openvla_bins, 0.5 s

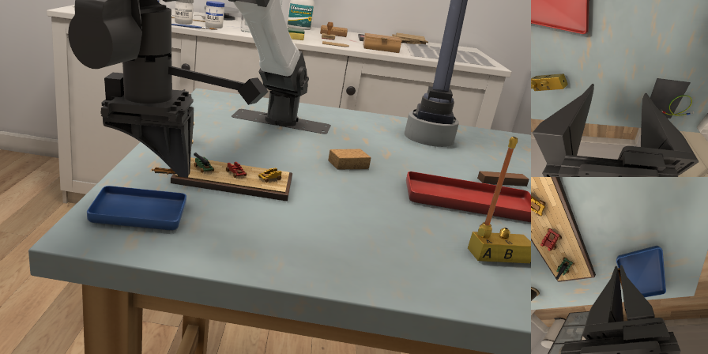R -104 -12 675, -7 90 43, -10 42 -90, 5. L 473 4 652, -10 89 45, 98 17 -13, 75. Camera 325, 11 -91 -40

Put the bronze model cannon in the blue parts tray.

91 156 104 108 188 159 0 128 128 128 128 128 128 255
